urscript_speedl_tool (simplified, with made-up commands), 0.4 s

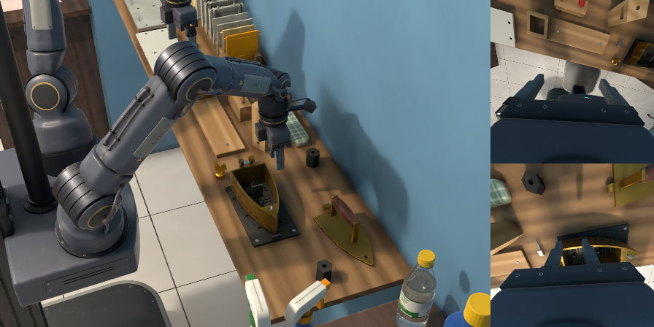R 69 1094 1260, 8 100 0, 25 -2 -97, 38. L -169 915 1499, 0 100 0, 48 0 -88, 110. Base. Camera 2018, -1 66 75, 100 1 0

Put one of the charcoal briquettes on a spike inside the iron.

right: speedl(in_tool([0.206, -0.127, 0.034, -0.02, 0.27, 0.34]), a=5)
right: rq_move(121)
left: speedl(in_tool([0.000, 0.000, 0.000, 0.00, 0.00, 0.00]), a=5)
left: rq_move(0)
set_base([0.000, 0.000, 0.000])
